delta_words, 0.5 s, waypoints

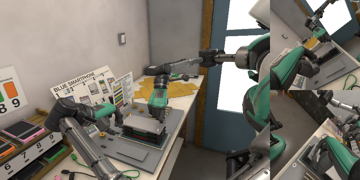R 81 392 577, -2 100 -3, -31 -3 -95, 3, tips 18 34 106, 18 58 108, 7 44 66, -10 42 58, -22 41 53. L -97 327 461, 16 94 31, -46 35 -82, 17, tips 15 -31 125, 23 -63 125, 6 -63 125, -10 -41 66, -21 -39 59. Base. Camera 494, -3 38 92, 100 9 0

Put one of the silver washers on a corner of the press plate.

R left 3 down 4 away 1 close 2t500502499i500498499m500500502r500499502l501499501 L open 1t500500500i500500500m500501500r500501499l500500500 B500500500
